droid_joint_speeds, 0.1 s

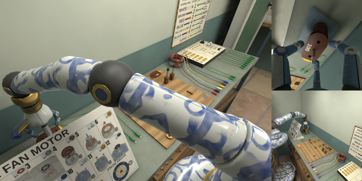R joints -9 68 11 44 -11 67 29, 690 146 99, 3 0 -100, 98 -20 3, 78, tips 0 -48 147, 41 23 146, -41 23 146. Torso joints 585. Base. Camera 201 234 632, 44 -62 -65, -81 -58 0

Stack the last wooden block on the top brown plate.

[0.00, -0.09, 0.00, 0.00, 0.01, 0.08, 0.00, 0.45, 0.000, 0.000, 0.000, 0.000, 0.000, 0.000, 0.000, 0.000, 0.000, 0.001, 0.000, 0.000, 0.00]
